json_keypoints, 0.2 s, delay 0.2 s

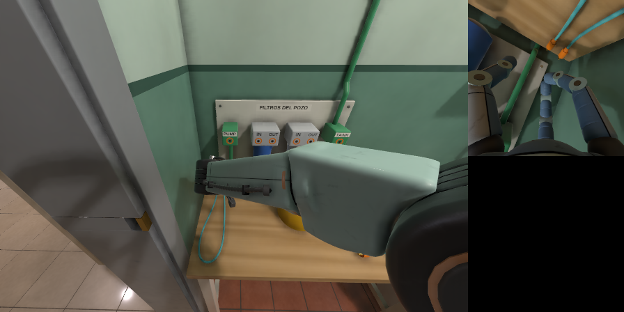R 560 275 112, 74 0 -68, 0 100 0, 33, tips 0 -57 149, 5 2 144, -9 5 147. Base. Camera 110 213 523, 82 3 -57, 4 -100 0
{"arm": {"points": [471.4, 274.8, 192.9, 559.8, 248.6, 111.7, 559.6, 301.5, 111.7], "thumb": [0.0, -57.1, 148.6], "index": [4.9, 2.4, 144.5], "middle": [-9.3, 5.4, 146.8]}, "base": [0.0, 0.0, 0.000]}

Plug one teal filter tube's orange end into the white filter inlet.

{"arm": {"points": [515.0, 282.9, 163.3, 599.3, 258.7, 77.4, 598.9, 310.3, 77.9], "thumb": [0.0, -57.3, 148.6], "index": [4.2, 2.0, 143.8], "middle": [-9.1, 5.4, 146.9]}, "base": [0.1, -0.1, -0.001]}
